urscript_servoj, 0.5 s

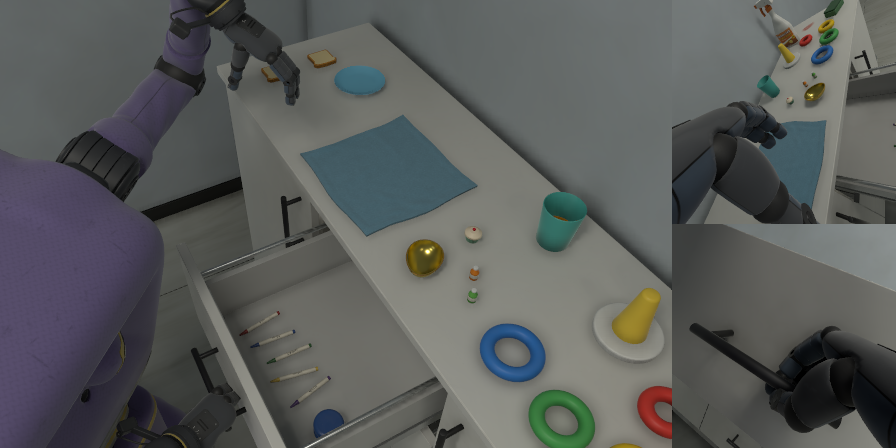R joints 51 24 -82 120 -164 38 -137, 359 100 73, -7 50 -86, 51 76 40, 0, tips 18 36 103, 26 43 106, 7 43 106. L joints -14 78 98 124 103 -116 25, 328 470 452, 0 0 -100, -100 0 0, 83, tips 17 11 104, 26 -92 107, 7 -92 107. Torso joints 137. Camera 681 -285 1026, -20 65 -74, 96 29 -1
servoj([0.8845, 0.4260, -1.4297, 2.0920, -2.8651, 0.6549, -2.3914]) # right
rq_move(255) # right
set_thumb([0.018, 0.036, 0.103]) # right
set_index([0.026, 0.043, 0.106]) # right
set_middle([0.007, 0.043, 0.106]) # right
servoj([-0.2453, 1.3539, 1.7113, 2.1688, 1.8051, -2.0285, 0.4325]) # left
rq_move(0) # left
set_thumb([0.017, 0.011, 0.104]) # left
set_index([0.026, -0.092, 0.107]) # left
set_middle([0.007, -0.092, 0.107]) # left
set_torso([0.137])

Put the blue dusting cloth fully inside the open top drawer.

servoj([0.8988, 0.4308, -1.4331, 2.0983, -2.8486, 0.6510, -2.3960]) # right
set_thumb([0.021, 0.059, 0.090]) # right
set_index([0.026, 0.024, 0.093]) # right
set_middle([0.007, 0.033, 0.100]) # right
servoj([-0.3412, 1.3022, 1.4866, 2.0871, 1.5935, -1.7618, 0.2617]) # left
rq_move(78) # left
set_thumb([0.017, -0.008, 0.107]) # left
set_index([0.026, -0.076, 0.107]) # left
set_middle([0.007, -0.080, 0.107]) # left
